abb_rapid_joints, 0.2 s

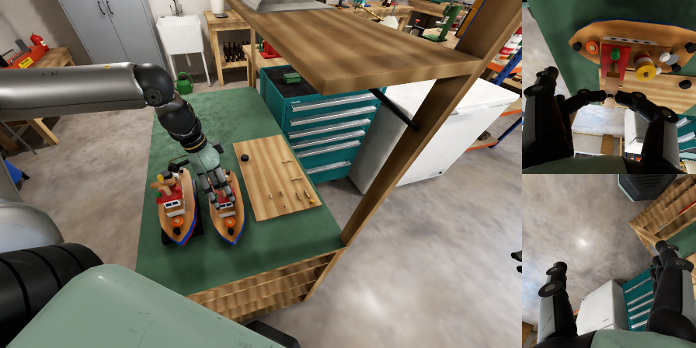R joints 1 131 10 126 -70 38 46, 379 -395 1180, 0 1 -100, 0 100 1, 126, tips 0 -75 145, 23 74 147, 0 74 147, -23 74 147. L joints 125 69 -124 124 -67 14 1, 451 286 1043, 9 -27 -96, 81 58 -8, 10, tips 0 17 128, 23 -78 145, 0 -11 130, -23 -78 145. Torso joints 786. Base. Head 22 47. Camera 127 29 1512, 63 25 -74, 37 -93 0
T_ROB_R: MoveAbsJ [0.7,130.5,9.6,125.9,-69.8,37.6,46.1], vmax, fine, tool0;
T_ROB_R: g_MoveTo 126.1;
T_ROB_R: Set_thumb [0.0,-75.3,145.1];
T_ROB_R: Set_index [23.0,73.7,146.7];
T_ROB_R: Set_middle [0.0,73.7,146.7];
T_ROB_R: Set_ring [-23.0,73.7,146.7];
T_ROB_L: MoveAbsJ [125.4,69.3,-124.5,123.6,-66.6,14.4,0.8], vmax, fine, tool0;
T_ROB_L: g_MoveTo 10.5;
T_ROB_L: Set_thumb [0.0,17.2,128.4];
T_ROB_L: Set_index [23.0,-78.4,145.2];
T_ROB_L: Set_middle [0.0,-11.0,130.1];
T_ROB_L: Set_ring [-23.0,-77.9,144.7];
Set_torso [785.9];
Set_base [0.0,0.0,0.0];
Set_head [21.6,47.4];

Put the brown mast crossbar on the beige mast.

T_ROB_R: Set_index [23.0,73.6,146.8];
T_ROB_R: Set_middle [0.0,73.6,146.8];
T_ROB_R: Set_ring [-23.0,73.6,146.8];
T_ROB_L: MoveAbsJ [124.6,69.3,-124.7,123.6,-65.9,13.6,0.6], vmax, fine, tool0;
T_ROB_L: g_MoveTo 0.0;
T_ROB_L: Set_thumb [0.0,11.5,125.7];
T_ROB_L: Set_index [23.0,-78.5,145.1];
T_ROB_L: Set_middle [0.0,-2.3,125.6];
T_ROB_L: Set_ring [-23.0,-78.1,144.7];
Set_base [0.0,-0.1,0.0];
